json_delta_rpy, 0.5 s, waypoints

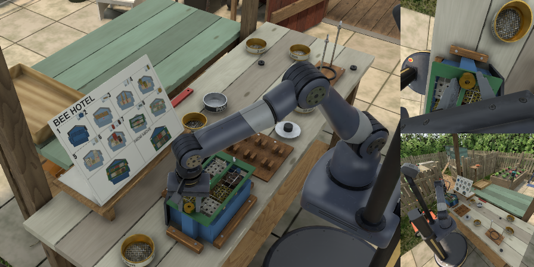R 366 490 140, 1 -1 -100, 84 55 0, 37. Base. Camera -117 1115 1139, 43 -60 -67, -81 -58 0

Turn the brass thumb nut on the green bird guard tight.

{"arm": {"position": {"x": 0.0, "y": 0.2, "z": 0.0}, "rotation": {"roll": -0.4, "pitch": 0.5, "yaw": 62.1}}, "base": {"forward": 0.0, "left": -0.6, "turn_left": 0.0}}
